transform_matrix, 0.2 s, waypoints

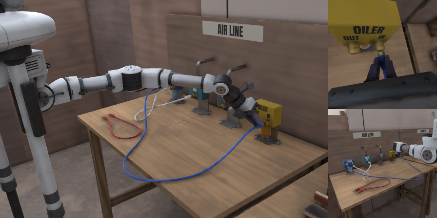R 783 -624 113, 37 -52 -77, -29 -85 44, 14. Camera -365 -1060 680, 73 58 -37, 60 -80 -8
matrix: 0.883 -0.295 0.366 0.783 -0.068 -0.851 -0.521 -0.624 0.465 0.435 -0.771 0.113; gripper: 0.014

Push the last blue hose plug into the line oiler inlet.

matrix: 0.877 -0.295 0.379 0.800 -0.058 -0.848 -0.526 -0.626 0.477 0.440 -0.761 0.113; gripper: 0.000
